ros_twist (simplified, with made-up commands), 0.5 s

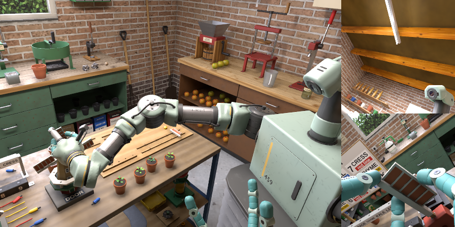R 710 -403 317, 42 -91 -1, -36 -15 -92, 41, tips 0 -32 146, 29 18 147, -17 10 148. L 340 117 474, 5 -56 83, -6 82 56, 142, tips 0 82 147, 71 -41 147, -71 -41 147. Base. Camera 557 379 813, -27 -84 -48, -96 28 5

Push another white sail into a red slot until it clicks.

right_twist: {linear: {x: -0.002, y: -0.001, z: -0.009}, angular: {x: 0.00, y: 0.00, z: 0.00}}
right_gripper: {position: 0.026}
right_thumb: {thumb_x: 0.000, thumb_y: 0.000, thumb_z: 0.000}
right_index: {index_x: 0.000, index_y: 0.000, index_z: 0.000}
right_middle: {middle_x: 0.000, middle_y: 0.000, middle_z: 0.000}
left_twist: {linear: {x: 0.000, y: 0.000, z: 0.000}, angular: {x: 0.00, y: 0.00, z: 0.00}}
left_gripper: {position: 0.142}
left_thumb: {thumb_x: 0.000, thumb_y: 0.000, thumb_z: 0.000}
left_index: {index_x: 0.000, index_y: 0.000, index_z: 0.000}
left_middle: {middle_x: 0.000, middle_y: 0.000, middle_z: 0.000}
cmd_vel: {linear: {x: 0.000, y: 0.000}, angular: {z: 0.000}}
